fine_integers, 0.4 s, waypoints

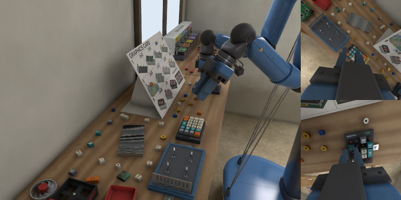R 416 -27 49, 0 0 -100, -8 -100 0, 21. L 410 394 190, 50 27 -83, 48 -88 0, 28. Base. Camera 372 1162 564, 23 -86 -47, -97 -26 0
41634,-2717,4892,-31350,1271,-29,2113,40972,39354,19032,-27824,-7092,-8590,2838,0,0,0

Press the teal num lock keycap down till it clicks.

42073,-1631,3429,-31122,1266,-16,2113,40976,39362,19023,-27826,-7092,-8588,2838,-1,10,2
